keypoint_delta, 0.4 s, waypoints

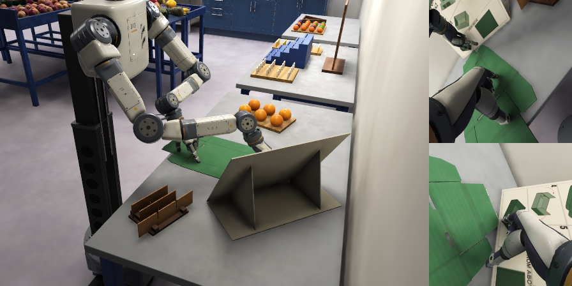R 209 736 1054, -9 97 -22, 99 10 5, 71, tips 15 -13 123, 16 103 125, 6 44 75, -10 40 66, -22 39 60. L -79 761 1217, 8 99 11, -75 -1 66, 68, tips 11 7 122, 15 -108 123, 6 -44 74, -10 -40 66, -22 -39 60. Base. Camera 1624, 2 50 87, 100 -4 0

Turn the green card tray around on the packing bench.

R493498512525502502475497499t500518501i499483501m500500500r500500500l500499501 L498512506500500501507498496t510501500i500497498m500500500r499500500l501500500 B500500500
